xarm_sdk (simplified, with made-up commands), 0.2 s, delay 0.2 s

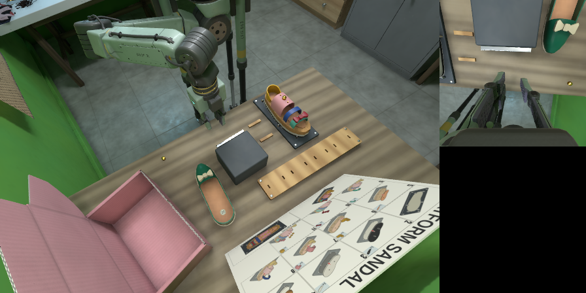R 562 -83 912, 0 1 -100, 35 -94 -1, 30. Base. Camera 945 -100 1441, -48 2 -88, 24 96 -11
arm.set_servo_cartesian([562.2, -82.6, 912.0, -179.5, 0.0, 20.3])
arm.set_gripper_position(211)
base.move(0.0, 0.0, 0.0)

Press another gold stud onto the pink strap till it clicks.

arm.set_servo_cartesian([572.7, -183.7, 892.2, -180.0, 0.4, 22.1])
base.move(-0.2, 0.0, 0.0)
